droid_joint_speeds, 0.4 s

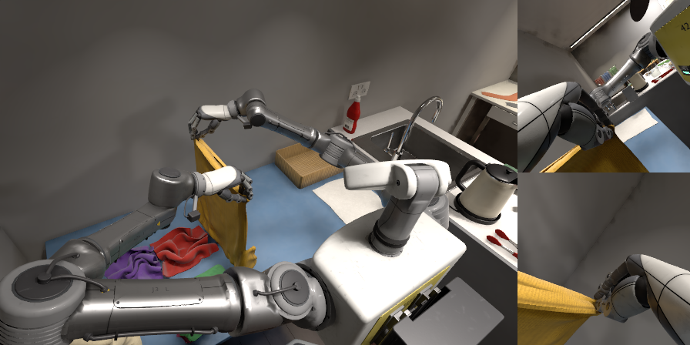R joints 74 25 -41 87 71 -50 3, 741 138 460, 22 47 -86, 36 78 52, 0, tips 18 48 133, 26 61 136, 7 57 134, -11 54 131. L joints 113 96 -121 135 2 35 81, 403 138 459, 0 -52 -86, 0 86 -52, 0, tips 18 -47 134, 25 -61 136, 6 -59 135, -11 -55 131. Torso joints 796. Base. Camera -120 446 1081, 63 -42 -66, -52 -85 5

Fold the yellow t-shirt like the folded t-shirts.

[-0.20, 0.15, -0.01, 0.16, -0.01, -0.02, -0.05, 1.00, 0.000, 0.000, 0.000, 0.000, 0.000, 0.000, 0.000, 0.000, 0.000, 0.000, 0.000, 0.000, -0.27, -0.32, 0.11, 0.15, 0.16, -0.46, -0.26, 1.00, 0.000, 0.000, 0.000, 0.000, 0.000, 0.000, 0.000, 0.000, 0.000, 0.000, 0.000, 0.000, 0.000, 0.000, 0.000, 0.000]
